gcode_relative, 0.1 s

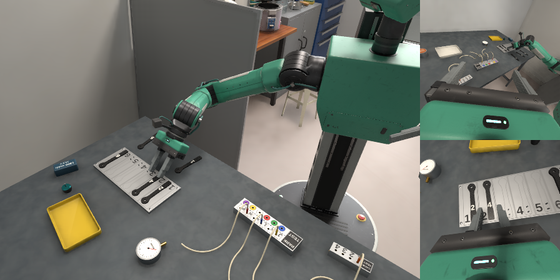R 507 -598 39, 65 -26 -72, -37 -93 0, 32. L 450 56 261, 40 -87 -29, -90 -44 5, 110. Base. Camera 1104 -200 721, -74 -27 -62, -34 94 0

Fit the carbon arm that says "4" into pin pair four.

T1 G91 G1 X0.4 Y0.1 Z-3.1
